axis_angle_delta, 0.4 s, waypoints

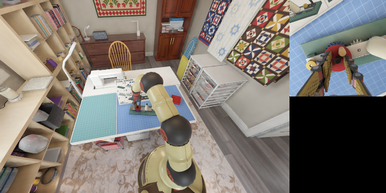R 654 78 88, -1 0 -100, -56 -83 0, 29. Camera 54 172 988, 61 -18 -77, -28 -96 0

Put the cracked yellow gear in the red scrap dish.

position: -0.1 -1.3 6.7; rotation: -0.02 -0.02 -1.00 3.8
